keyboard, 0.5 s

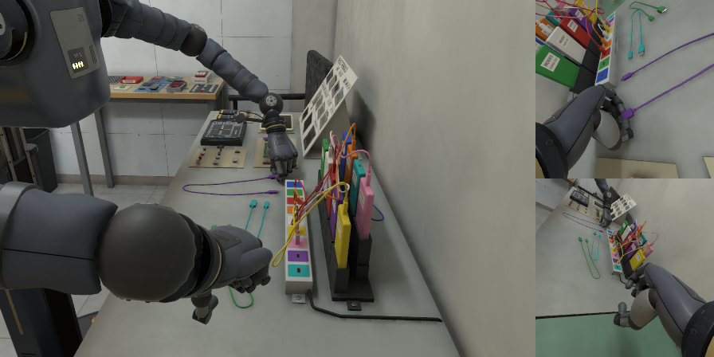R -51 350 394, 1 97 23, 47 -21 85, 17, tips 17 23 106, 17 68 108, 6 44 74, -10 40 66, -21 39 59. L 31 529 1087, 0 100 0, -31 0 95, 3, tips 18 -34 106, 19 -61 107, 6 -43 69, -10 -40 61, -21 -40 55. Base. Camera 1265, 0 44 90, 100 -1 0

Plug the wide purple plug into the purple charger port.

R> a1 r3 w17 l1 x3 thumb 0 4 1 index 0 1 0 middle 0 -1 1 ring 0 0 1 little 0 0 1 L> r7 x3 middle 0 -1 -6 ring 0 -1 -3 little -1 -1 -4
